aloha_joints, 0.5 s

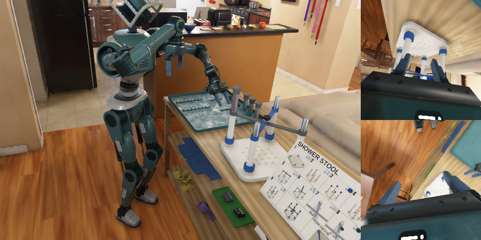R joints 106 44 -70 109 -67 115 -108, 377 -178 478, 0 0 -100, 0 100 0, 110. L joints 70 49 -86 107 46 -46 40, 553 132 219, 61 -35 -71, 51 86 1, 54. Torso joints 488. Base. Camera 945 -1335 909, -36 80 -48, 90 43 4
[1.215, 0.855, -1.498, 1.871, 0.803, -0.799, 0.703, 0.49, 1.846, 0.760, -1.220, 1.897, -1.177, 2.000, -1.881, 1.00, 0.488, 0.000, 0.000, 0.000]

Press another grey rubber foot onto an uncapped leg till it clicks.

[1.086, 0.937, -1.425, 1.849, 0.556, -0.921, 1.047, 0.49, 1.847, 0.759, -1.220, 1.895, -1.176, 2.002, -1.881, 1.00, 0.487, 0.000, 0.000, 0.000]
